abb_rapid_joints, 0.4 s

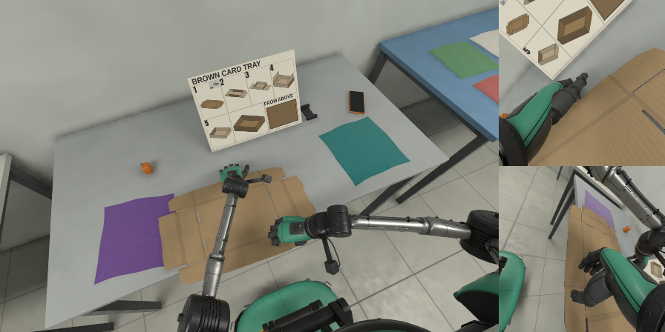R joints 33 49 -64 125 46 -55 2, 327 -30 852, 0 0 -100, 43 90 0, 47, tips 15 16 124, 21 78 125, 4 78 126, -12 78 122, -28 80 109. L joints 38 6 -39 67 8 -59 30, 600 44 799, 0 0 -100, -99 12 0, 0, tips 64 -96 80, 23 -80 105, 5 -84 111, -13 -78 106, -31 -68 91. Torso joints 313. Base. Camera 201 111 1601, 49 -15 -86, -34 -94 -4
T_ROB_R: MoveAbsJ [33.4,48.7,-63.8,125.0,46.2,-55.0,2.0], vmax, fine, tool0;
T_ROB_R: g_MoveTo 47.1;
T_ROB_R: Set_thumb [14.8,15.8,124.4];
T_ROB_R: Set_index [21.2,77.7,125.2];
T_ROB_R: Set_middle [3.9,78.2,125.6];
T_ROB_R: Set_ring [-12.3,78.3,121.8];
T_ROB_R: Set_little [-28.0,80.2,109.0];
T_ROB_L: MoveAbsJ [38.2,6.4,-39.0,67.2,8.0,-59.2,29.6], vmax, fine, tool0;
T_ROB_L: g_MoveTo 0.0;
T_ROB_L: Set_thumb [63.9,-95.8,79.7];
T_ROB_L: Set_index [23.1,-80.3,104.9];
T_ROB_L: Set_middle [4.7,-84.1,111.1];
T_ROB_L: Set_ring [-13.0,-78.3,105.5];
T_ROB_L: Set_little [-31.4,-68.5,91.5];
Set_torso [313.1];
Set_base [0.0,0.0,0.0];

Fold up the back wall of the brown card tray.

T_ROB_R: MoveAbsJ [33.7,47.9,-64.0,124.3,46.4,-55.1,1.4], vmax, fine, tool0;
T_ROB_R: g_MoveTo 46.9;
T_ROB_R: Set_thumb [14.6,16.3,124.8];
T_ROB_R: Set_index [21.1,77.3,126.1];
T_ROB_R: Set_middle [4.0,78.1,125.7];
T_ROB_R: Set_ring [-12.3,78.1,121.8];
T_ROB_R: Set_little [-27.9,80.1,109.0];
T_ROB_L: MoveAbsJ [37.6,6.9,-39.0,68.1,8.4,-59.5,29.2], vmax, fine, tool0;
T_ROB_L: Set_thumb [63.9,-96.2,79.0];
T_ROB_L: Set_index [23.3,-80.8,105.1];
T_ROB_L: Set_middle [4.9,-84.3,111.2];
T_ROB_L: Set_ring [-13.0,-78.8,105.4];
T_ROB_L: Set_little [-31.4,-68.4,91.4];
